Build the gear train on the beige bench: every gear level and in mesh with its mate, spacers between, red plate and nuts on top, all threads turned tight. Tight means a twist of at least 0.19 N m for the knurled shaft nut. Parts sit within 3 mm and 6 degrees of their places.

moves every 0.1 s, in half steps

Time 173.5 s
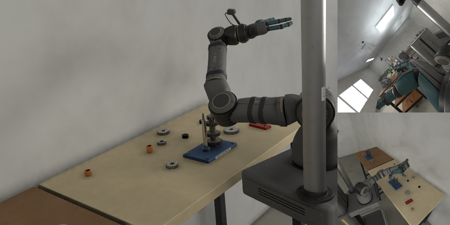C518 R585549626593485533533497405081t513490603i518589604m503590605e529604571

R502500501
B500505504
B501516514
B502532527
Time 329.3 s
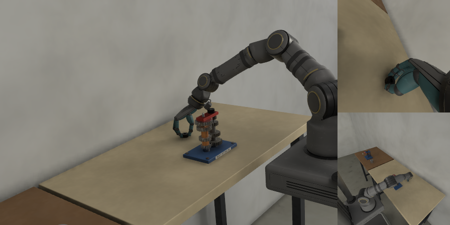C518 R496649646500600500400500504018t513524604i521553606m506554605e583568612

R516406467499458502500e538476498
R522376449500436500500e541474495
R522360435500420500500t502514496i498492497m499494498
R516354426500408500500t502516495i498491497m499493497
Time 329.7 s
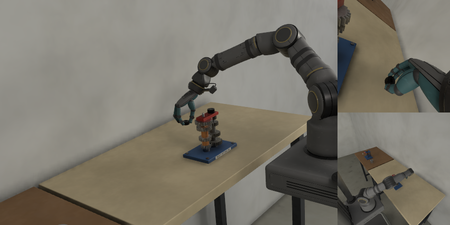C518 R499632639500600500403500475018t513524604i521553606m505554605e589564611

R513352421500400500500t503517495i498490497
R508358417498392499500
R505366415498386499500
R505388415498382499500t502517495
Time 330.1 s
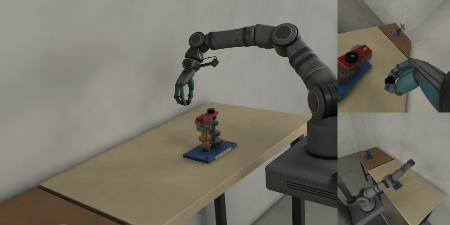C518 R500609626500600501432500426017t513524604i520553606m505554605e584564609

R511412417498380499500
R522448422498380499500
R530478431498384499500
R532502444498400499500
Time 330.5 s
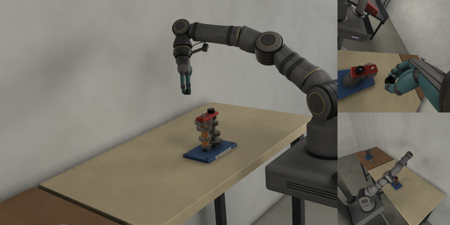C518 R503598614499600500492500400017t513524604i520553606m505554605e570568604

R531518456498416499500e473480466
R531526463500430497500e482456450
R535538468498432499500e494448447
R543554467498426499500
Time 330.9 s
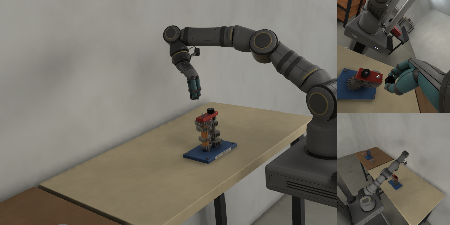C518 R508602607500600500536500407017t513524604i520553606m505554605e566564598

R541558473498434499500
R530550482500452500500
R516530492
R507514497500490500500
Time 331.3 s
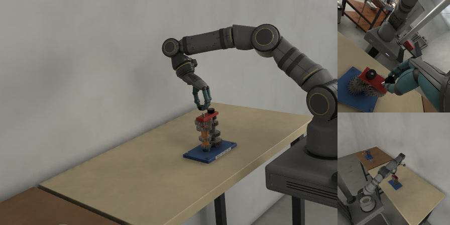C518 R513610603500600499562499422017t513524604i520553606m505554605e567560595

hold
hold
hold
Rt500517495m500494498
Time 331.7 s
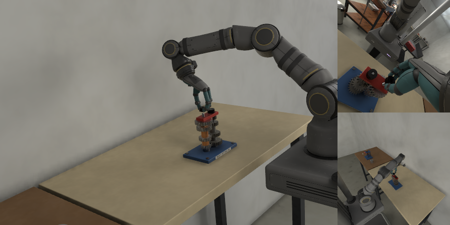C518 R513611603501600500563499423017t513524604i520553606m505554605e567560595

R500504503
R499510502502500501500
R499514502
R499516502
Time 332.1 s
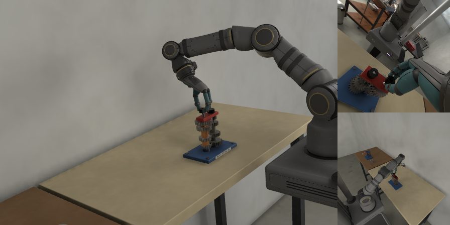C518 R513612603500600500563500423017t512524604i520553606m505554605e567560595

R502516501
R502516501
Rt504516495
R500512503
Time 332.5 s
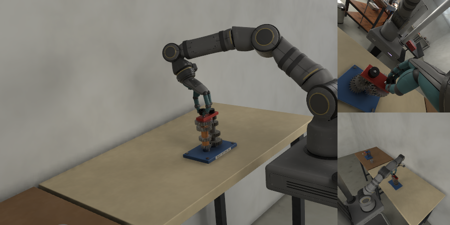C518 R513614603500600501563500423017t511524604i520553606m505554605e567560596

hold
hold
hold
hold
Re494494488
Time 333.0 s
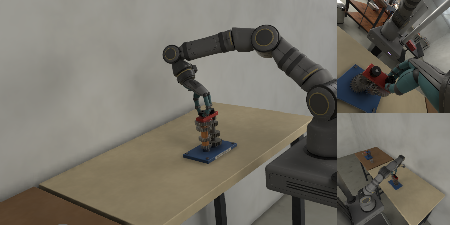C518 R513615603500600500563500423017t513524604i520553606m505554605e567560596

Re491490481
hold
hold
hold
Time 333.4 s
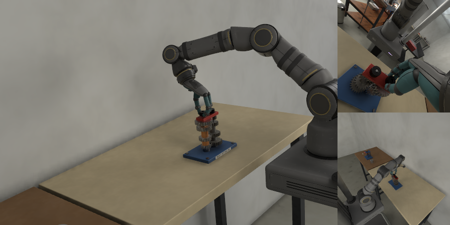C518 R513615603500600500563500423017t513524604i520553606m505554605e566559594

hold
R500500500500524500500
R498500499500550500500t503524491i497486495m500490497
R498498499500590500500t503526490i497485494m500489496
R500498497500620500500t503527489i497484494
